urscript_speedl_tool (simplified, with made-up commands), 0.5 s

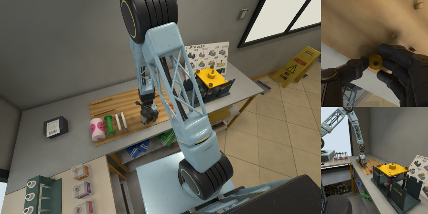R -80 848 520, 0 100 0, 56 0 83, 23, tips 0 -22 174, 30 16 176, 0 25 178, -30 16 176. Base. Head -19 53. Camera 889, 0 80 60, 100 0 0

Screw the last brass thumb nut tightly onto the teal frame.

speedl(in_tool([-0.039, 0.064, -0.153, 0.01, 0.00, -0.40]), a=5)
rq_move(241)
set_thumb([0.000, 0.000, 0.000])
set_index([0.000, 0.000, 0.000])
set_middle([0.000, 0.000, 0.000])
set_ring([0.000, 0.000, 0.000])
set_base([0.000, 0.000, 0.000])
set_head([0.00, 0.00])
